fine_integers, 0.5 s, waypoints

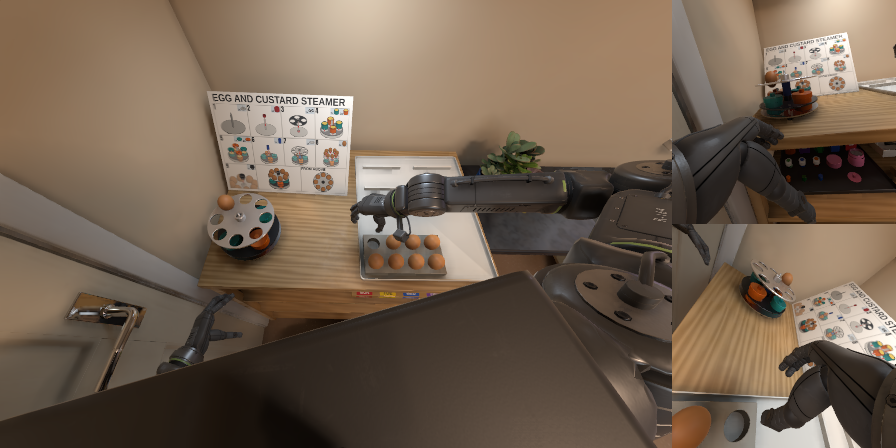R 383 -174 114, 1 0 -100, 72 69 0, 52, tips 12 7 105, 20 72 106, 6 72 106, -8 34 55, -18 33 50. L 265 216 9, 27 -57 -78, -96 -9 -27, 81, tips 13 10 103, 18 -89 104, 3 -90 105, -11 -90 102, -24 -88 86. Base. Head -15 60. Camera 116 -18 631, 48 -13 -87, -26 -97 0
38252,-17375,11360,12255,28873,26,5241,1221,663,10463,2004,7172,10553,594,7157,10577,-798,3402,5538,-1775,3285,4978,26496,21645,855,19567,-19489,9234,8060,1264,1035,10330,1773,-8904,10425,333,-8954,10525,-1054,-9011,10210,-2366,-8788,8574,0,0,0,-2600,10473

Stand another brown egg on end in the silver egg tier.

34392,-25462,8685,12274,28899,-46,5264,1221,637,10463,1999,7129,10552,590,7136,10578,-801,3406,5493,-1758,3285,4981,26450,21632,867,19572,-19481,9231,8060,1264,1035,10330,1773,-8903,10426,333,-8953,10525,-1054,-9011,10210,-2366,-8787,8574,-22,6,-1,-2599,10473
